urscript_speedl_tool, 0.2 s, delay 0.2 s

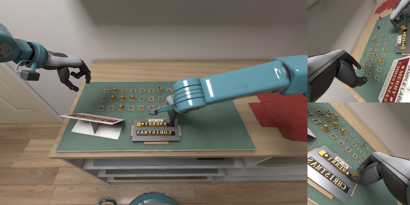R 68 445 272, 0 98 -19, 0 19 98, 4, tips 15 35 124, 15 62 126, 7 44 64. L -255 328 343, 0 100 0, -57 0 -82, 18, tips 15 -24 124, 16 -70 125, 7 -44 74. Base. Head 0 52. Camera 519, 0 78 62, 100 0 0

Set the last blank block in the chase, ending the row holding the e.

speedl(in_tool([0.004, 0.000, 0.022, -0.04, 0.02, -0.01]), a=5) # right
rq_move(255) # right
set_thumb([0.000, 0.000, 0.000]) # right
set_index([0.000, 0.000, 0.000]) # right
set_middle([0.000, 0.000, 0.000]) # right
speedl(in_tool([0.000, 0.000, 0.000, 0.00, 0.00, 0.00]), a=5) # left
rq_move(208) # left
set_thumb([0.000, 0.000, 0.000]) # left
set_index([0.000, 0.000, 0.000]) # left
set_middle([0.000, 0.000, 0.000]) # left
set_base([0.000, 0.000, 0.00])
set_head([0.00, 0.00])
